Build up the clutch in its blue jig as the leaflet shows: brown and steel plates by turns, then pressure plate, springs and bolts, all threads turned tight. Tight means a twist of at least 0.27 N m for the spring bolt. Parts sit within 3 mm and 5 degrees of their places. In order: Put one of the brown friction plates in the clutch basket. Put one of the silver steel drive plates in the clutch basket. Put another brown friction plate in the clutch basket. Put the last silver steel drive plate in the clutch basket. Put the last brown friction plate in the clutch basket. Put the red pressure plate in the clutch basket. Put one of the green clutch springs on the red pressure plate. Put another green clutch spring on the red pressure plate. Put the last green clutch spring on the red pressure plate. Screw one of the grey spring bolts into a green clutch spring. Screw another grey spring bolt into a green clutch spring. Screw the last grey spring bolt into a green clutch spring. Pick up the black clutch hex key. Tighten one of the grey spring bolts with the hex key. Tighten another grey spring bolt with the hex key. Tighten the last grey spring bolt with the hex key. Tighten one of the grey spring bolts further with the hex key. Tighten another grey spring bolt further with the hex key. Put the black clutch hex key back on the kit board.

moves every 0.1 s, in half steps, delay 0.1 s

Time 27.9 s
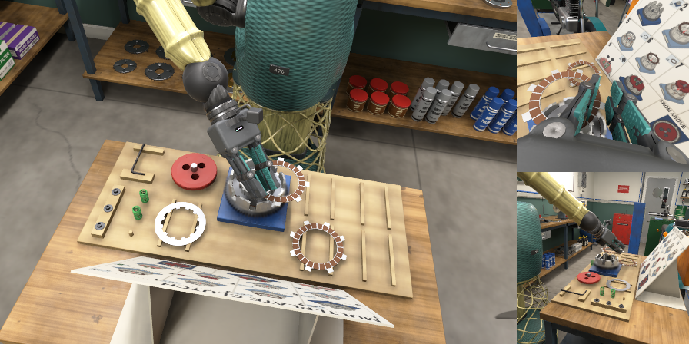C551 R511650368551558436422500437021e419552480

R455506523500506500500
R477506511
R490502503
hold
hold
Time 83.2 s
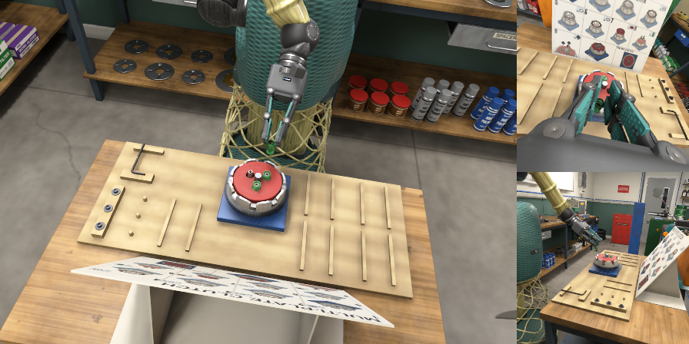C551 R519645397482553417402499521016e464529491

R458498450500446500500e336554500
R463510457500450500500e352562495
R473514468500460500500e386556494
R483512478500472500500e427540497
R492508487500486500500e461524498
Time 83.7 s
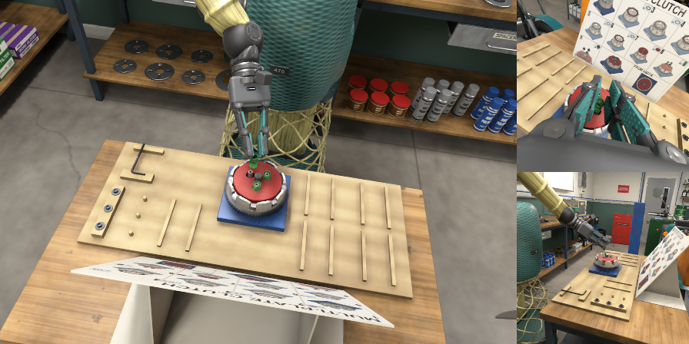C551 R509645386517553417402500479016e427541492

R497504496e484510498
Re496502499
R500500500500500500500
hold
hold
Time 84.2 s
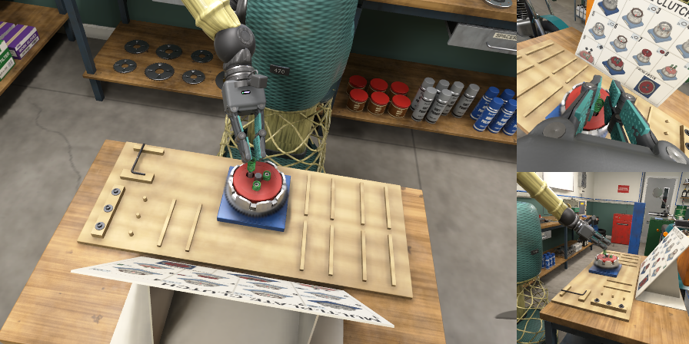C551 R509646385521553418403500476016e421544492

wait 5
R502504502498498502500
R504506501499498504500
R504508501499500506500
R504508501497500508500
R505510503497500508500
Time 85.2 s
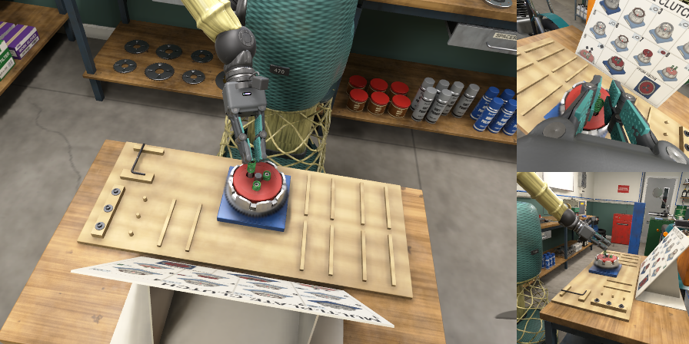C551 R509647385520553418403497475016e423544491

R504512501497500508500
R504510501497500510500
R504510501497502508500
R502508502499502506500
R502508500
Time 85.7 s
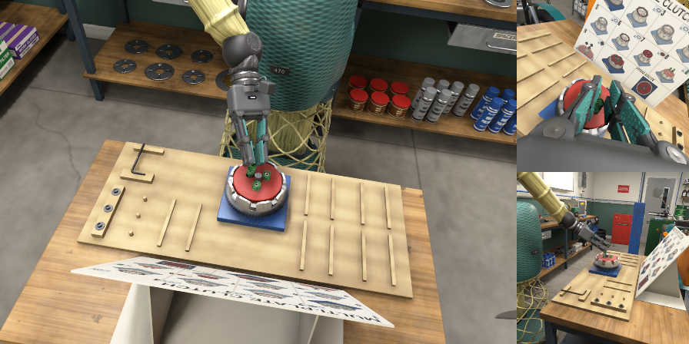C551 R510650385515552416404488475016e428542488

R502506500
hold
R500502500
R500504500501500496500
R500504500503500492500
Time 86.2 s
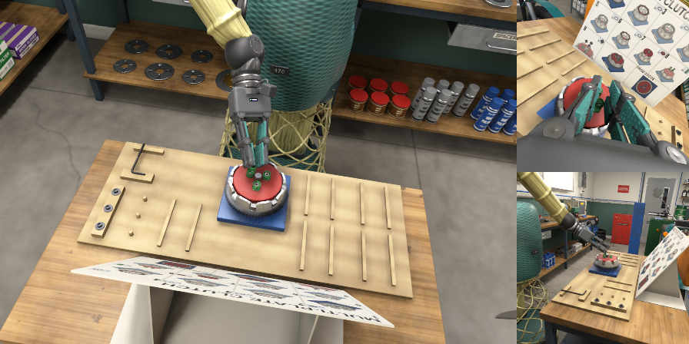C551 R510651385514553416404486476016e429542487

R498506498504498487500
R502500500499500504500
hold
hold
hold
